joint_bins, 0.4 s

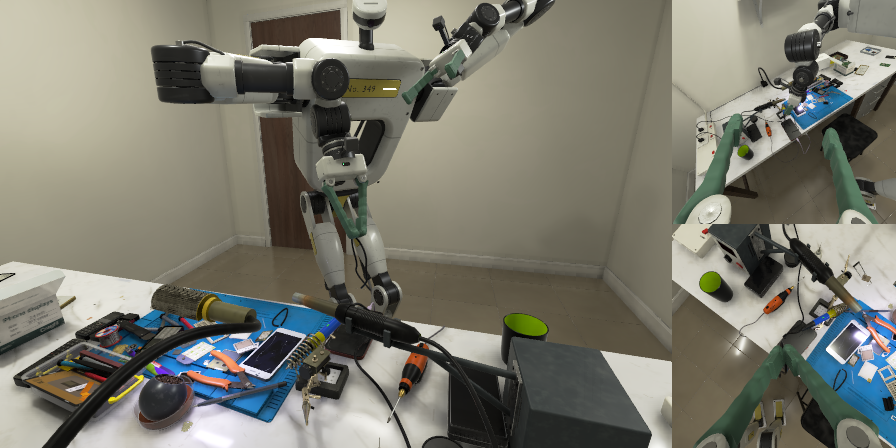R joints 113 48 -91 128 -83 -31 -11, 539 -286 219, 45 -1 -89, 0 -100 1, 0. L joints 166 40 -117 144 -17 -12 -73, 417 -8 518, 33 -80 -50, -92 -16 -36, 124. Torso joints 463. Camera 1110 -611 441, -86 42 -30, 45 89 -3

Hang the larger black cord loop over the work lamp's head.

182 160 57 150 150 126 167 0 130 128 129 128 127 129 129 255 126
